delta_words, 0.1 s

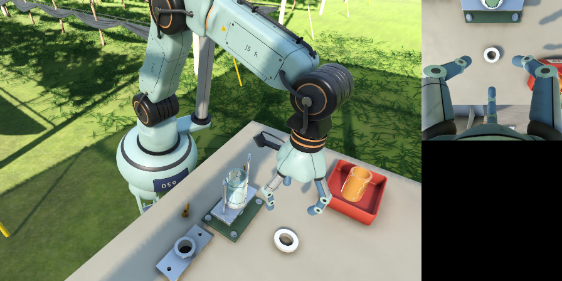R 170 424 356, -1 100 0, 93 0 38, 81, tips 0 -49 147, 42 24 146, -42 25 147. Camera 581, 0 60 80, 100 0 0

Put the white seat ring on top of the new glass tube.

R right 10 down 56 near 8 tipaway 0 open 1t500500500i500500500m500500500
